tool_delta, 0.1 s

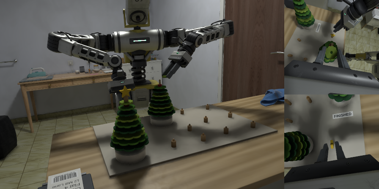R -87 266 866, 20 91 -37, -90 1 -44, 23. L 104 144 922, -66 71 -25, -35 0 94, 36. Base. Camera 377, -2 24 97, 100 6 0

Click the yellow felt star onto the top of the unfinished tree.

R498496516494497510500 L500500500500500500498 B500500500
